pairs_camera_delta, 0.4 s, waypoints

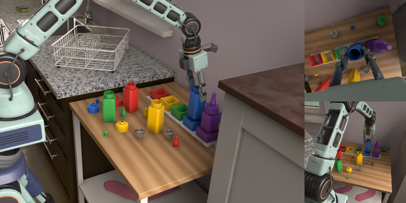R 173 -32 1277, 18 81 56, 51 41 -76, 48. Base. Camera 700, 5 -89 -46

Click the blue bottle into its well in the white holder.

position x=-2 y=+20 z=+10 grip=-10 | base forward=+0 left=+0 turn_left=+0.0
